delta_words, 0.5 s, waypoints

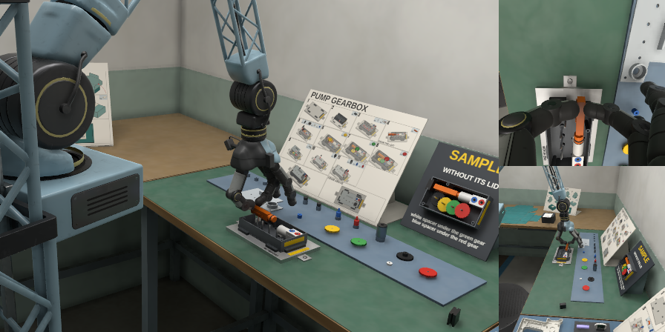R 43 528 1272, 7 100 6, 78 -9 62, 5, tips 0 -16 159, 30 95 176, 0 12 160, -30 95 176. Camera 579, 2 32 95, 100 -5 0

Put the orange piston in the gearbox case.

R down 12 tipaway 0 close 5t500512492i500500500m500481488r500501500
